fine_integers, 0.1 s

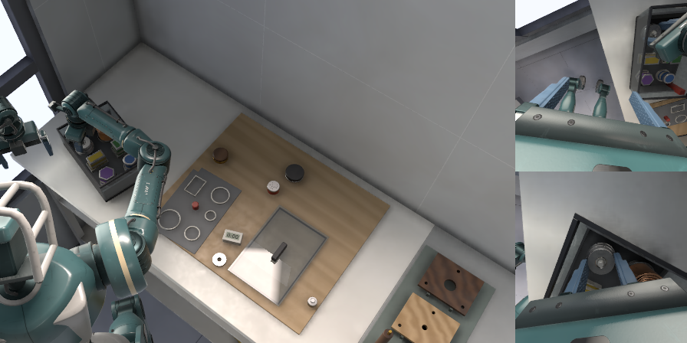R 597 -179 841, 8 12 -99, 84 -54 0, 45. L 463 -41 1028, 0 0 -100, 0 -100 0, 110. Base. Camera -528 -288 2386, 46 -21 -86, -36 -93 3
59713,-17934,84134,-26958,-14638,-1959,4529,46278,-4149,102796,31414,4,10,11000,0,0,0

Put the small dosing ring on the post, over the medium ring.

59714,-17933,84034,-26962,-14641,-1949,5529,46289,-4153,102788,31414,4,6,11000,-10,-9,1
